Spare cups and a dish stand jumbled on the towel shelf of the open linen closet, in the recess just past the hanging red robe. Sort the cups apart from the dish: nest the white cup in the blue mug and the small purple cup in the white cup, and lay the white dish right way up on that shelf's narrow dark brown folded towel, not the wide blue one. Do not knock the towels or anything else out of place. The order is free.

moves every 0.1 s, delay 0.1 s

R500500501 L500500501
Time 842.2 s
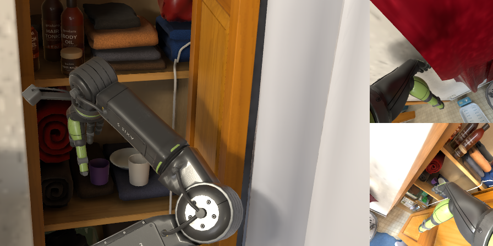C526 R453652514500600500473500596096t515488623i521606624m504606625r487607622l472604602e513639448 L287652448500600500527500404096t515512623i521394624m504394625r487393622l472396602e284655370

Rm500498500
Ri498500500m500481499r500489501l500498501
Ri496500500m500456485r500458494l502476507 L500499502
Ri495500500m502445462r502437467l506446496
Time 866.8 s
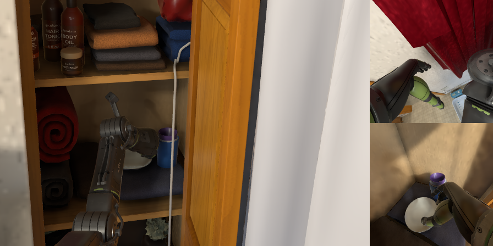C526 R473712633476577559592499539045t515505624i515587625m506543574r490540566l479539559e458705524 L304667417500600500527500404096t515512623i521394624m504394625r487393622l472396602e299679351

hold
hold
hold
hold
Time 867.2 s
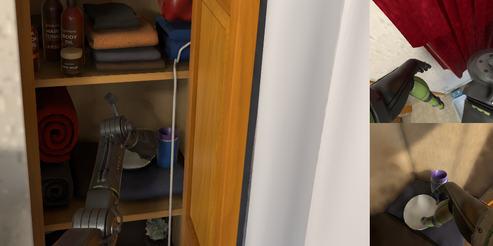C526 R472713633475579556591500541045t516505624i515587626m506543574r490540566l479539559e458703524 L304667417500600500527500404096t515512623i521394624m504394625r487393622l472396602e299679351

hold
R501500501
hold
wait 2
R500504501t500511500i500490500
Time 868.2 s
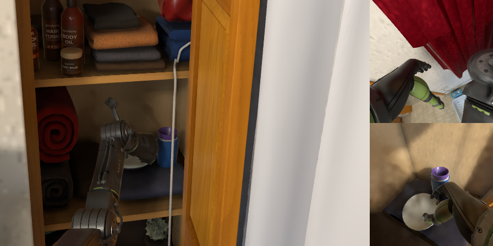C526 R472717634475579556591500541029t516517625i515577626m506543574r490540566l479539559e458704524 L304667417500600500527500404096t515512623i521394624m504394625r487393622l472396602e299679351

R500511501t500508500i500493499
R500510500t500501500i500494499
R500508498t500505499i501489498m500500498r500500498l500501498
R500505493t500502500i500498500m500500501r500499500l500501500
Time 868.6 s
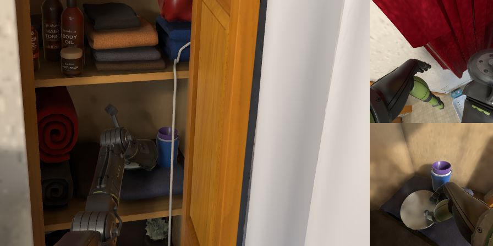C526 R472722635475579556591500540017t515524625i516567625m506543574r490540566l479539559e458705524 L304667417500600500527500404096t515512623i521394624m504394625r487393622l472396602e299679351

R500502487t500507499i500496499m500500499r500500499l500500499
R500500480t499500500i499504501m500500501r500500501l500500501
R499500476t498498500e510527487
R499500474
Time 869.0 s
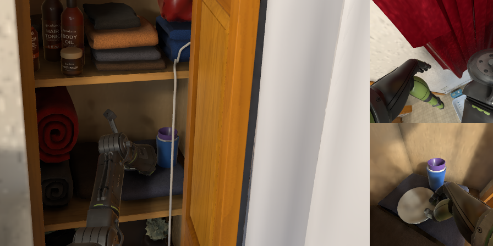C526 R472723629475579557592500540010t516529624i516565625m506543573r490540565l478539559e459713520 L304667417500600500527500404096t515512623i521394624m504394625r487393622l472396602e299679351

R499500473t498497501
R499500473
R499499475t498498501
R499497482
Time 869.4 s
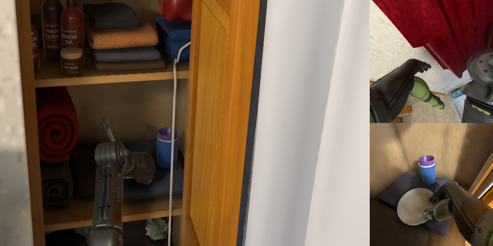C526 R471723617475579557592500540014t516526625i515567626m506543574r490540566l478540559e463724514 L304667417500600500527500404096t515512623i521394624m504394625r487393622l472396602e299679351

R500493491t498499500
R500486500499499500500
R499480505499497499500
R499484507499494498500t501501500
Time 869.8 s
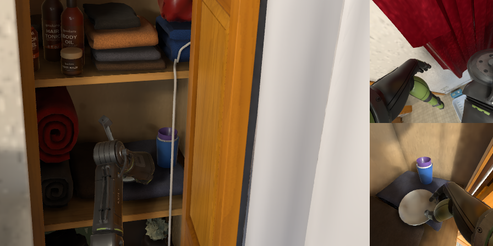C526 R471719614474579556591500541015t514525625i515567626m506543574r490540566l478540559e464726513 L304667417500600500527500404096t515512623i521394624m504394625r487393622l472396602e299679351

R498492506499491497500
R497497506499487496500
R497498507498485495500
R496498507498483494500
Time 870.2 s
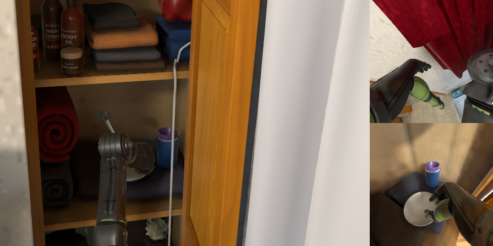C526 R469716617470582548582496558014t515526625i515567626m506543574r490540566l478540559e466720515 L304667417500600500527500404096t515512623i521394624m504394625r487393622l472396602e299679351

R495498508498483494500
R496498508498483495500
R495498507497483495500
R495498507498483494500
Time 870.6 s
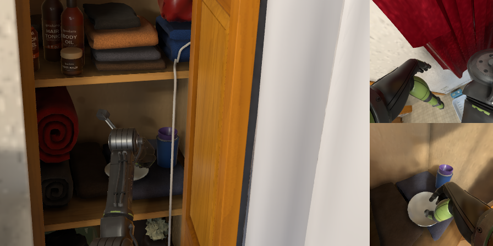C526 R467716620466586538566493575014t515526625i515567626m506543574r490540566l478540559e468717517 L304667417500600500527500404096t515512623i521394624m504394625r487393622l472396602e299679351

R495498507498483494500
R495498507498483495500
R495498508498483495500
R495499508497484494500
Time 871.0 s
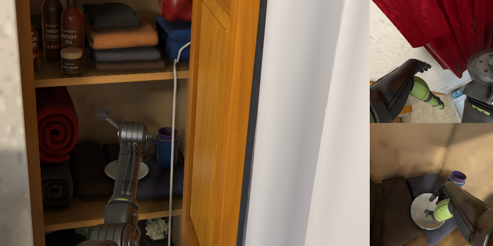C526 R465716622465590526544492589014t515526625i515567626m506543574r490540566l478540559e469710520 L304667417500600500527500404096t515512623i521394624m504394625r487393622l472396602e299679351

R495498507497484494500
R495498505498486496500
R496499504499490497500
R498499502500494498500
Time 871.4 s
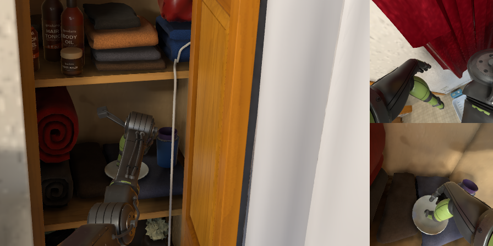C526 R463716625467593514521493598014t515526625i515567626m506543574r490540566l478540559e467697524 L304667417500600500527500404096t515512623i521394624m504394625r487393622l472396602e299679351

R499499500500498499500
hold
hold
R500499500
hold
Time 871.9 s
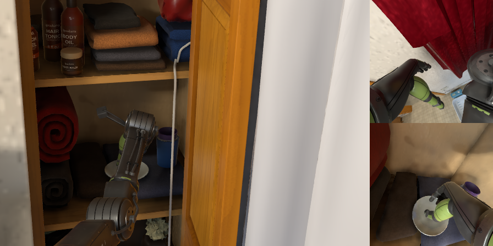C526 R463715625468594513519493598014t515526625i515567626m506543574r490540566l478540559e467696524 L304667417500600500527500404096t515512623i521394624m504394625r487393622l472396602e299679351

Rt500498500i500504500m500500501
Rt500484501i500514500m499504511r499501504l500499501
Rt499464498i501541494m498527535r498507527l501498514
Rt499449488i503553485m497565538r496543548l497520540
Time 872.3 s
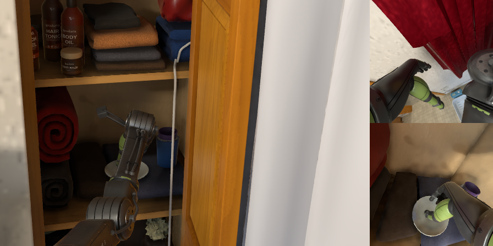C526 R463715625468594513519493598028t515517626i515576626m506545581r489540569l478539560e466696524 L304667417500600500527500404096t515512623i521394624m504394625r487393622l472396602e299679351

Rt500456484i503544483m499578521r499580536l493562539
Rt501472483i504523487r501575513l489584509
Rt501488490i503509493r499544494l491564485
Rm500510495r500514494l498529480
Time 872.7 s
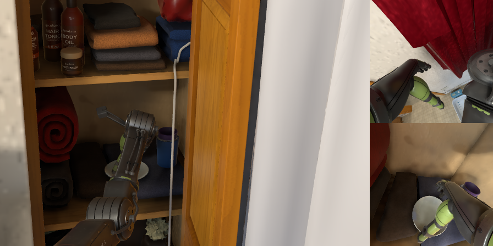C526 R463715625468594513519493598096t515469612i519626610m504620613r488610614l471595604e466696524 L304667417500600500527500404096t515512623i521394624m504394625r487393622l472396602e299679351

Rt500498498i501502499r499510494l501508491
R500505499t500504504i501496504m500497503r499502501l503499501
R500516499m500496504l502497503
R501523500i500495504m500496504
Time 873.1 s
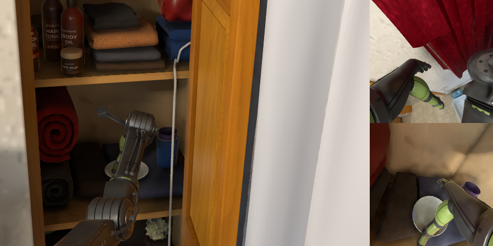C526 R463717625468594513519493598096t515466609i521627609m504627611r488627608l470622587e467698524 L304667417500600500527500404096t515512623i521394624m504394625r487393622l472396602e299679351

R501521500t500502500i500499501m500501500
R500515500t500504502i500497501m500499500
Rt500501500i500499500
Rt500502501i500498501m500498501r500495504l501496504
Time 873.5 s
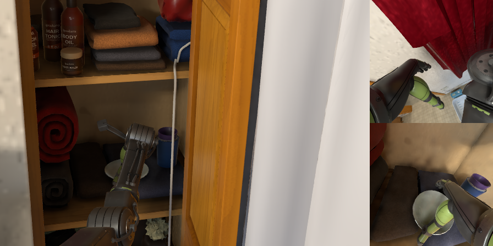C526 R463725625468594513519493598096t515469611i521624612m504626612r488625610l471620589e467702523 L304667417500600500527500404096t515512623i521394624m504394625r487393622l472396602e299679351

Rt500502501i500499501
Rt500503502m500499501r500501499l500501499
Rr500498501l500499501
Rt500501501
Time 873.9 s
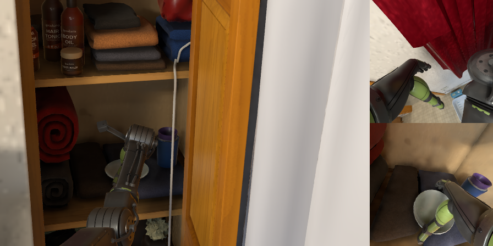C526 R463725625468594513519493598096t515471612i521622613m504624613r488621613l472617592e467702523 L304667417500600500527500404096t515512623i521394624m504394625r487393622l472396602e299679351

Ri500499501l500497503
Rt499501501m500499501
Rl500499501
Rt500502502i500499501m500498501r500499501
Rt500501501l500499501
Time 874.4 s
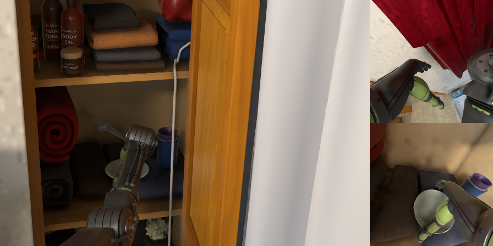C526 R463725625468594513519493598096t515473614i521621614m504622614r488619614l471616594e467701523 L304667417500600500527500404096t515512623i521394624m504394625r487393622l472396602e299679351

Rt500502501i500499501m500499501r500498501
Rt500503502i500497502m500498502r500498501l500498502
Rt500504502i500496502m500497502r500497502l500498502
Rt500499500i500497502m500497503r500496503l500496503
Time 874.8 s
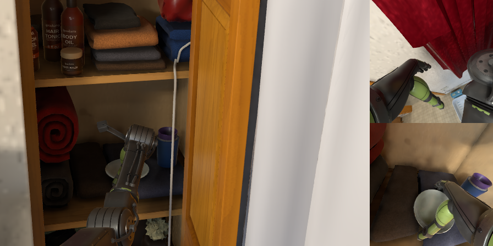C526 R463725625468594513519493598096t515475616i521619616m504620616r488617615l471614595e467702523 L304667417500600500527500404096t515512623i521394624m504394625r487393622l472396602e299679351

Rt500499500i500491507m500489508r500490506l501490507
Rt500498498m500489507r500494503l500496503
R500500499t499500500i500491506m500492505r499496502l500497502
Rt500508504i500498500m500500499r499495502l500498501
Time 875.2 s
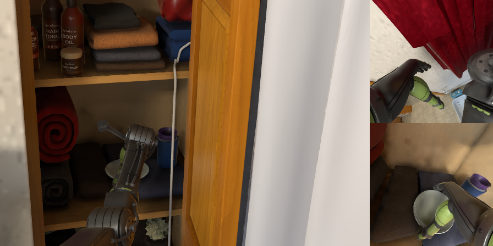C526 R463725625468594513519493598096t516476616i521611622m504611623r488612619l472607600e467702523 L304667417500600500527500404096t515512623i521394624m504394625r487393622l472396602e299679351

Rt500511505i500498500m500499499
Ri500500499r500496502
Rt499507502i500498499m500497500r500497501
Ri500498500r500496501
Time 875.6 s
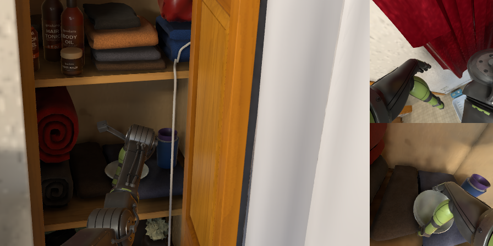C526 R463725625468594513519493598096t517481619i521609623m504612622r488612620l472605601e467702523 L304667417500600500527500404096t515512623i521394624m504394625r487393622l472396602e299679351

Rt497504501
Ri499497501m501496501
R499498500
R496491500
R492486499500499500500
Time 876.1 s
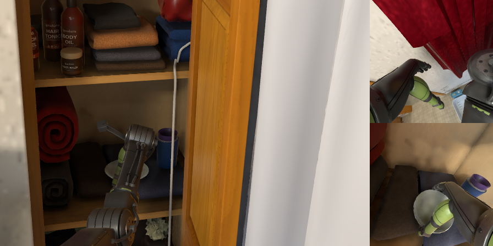C526 R463725625468594513519493598096t516481619i521610622m504612622r487612619l472605601e467702523 L304667417500600500527500404096t515512623i521394624m504394625r487393622l472396602e299679351

R488486498501497500500
R484491497500495500500i500496501r501497501
R479496496500493500500
R474499496500491500500
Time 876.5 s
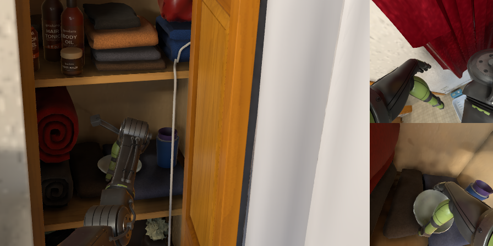C526 R457720624467594511514493599096t516481619i521609622m504612622r487612619l472605601e465701523 L304667417500600500527500404096t515512623i521394624m504394625r487393622l472396602e299679351

R470501495500489500500
R470500495500489500500
R472500495500490500500
R479500496500492500500
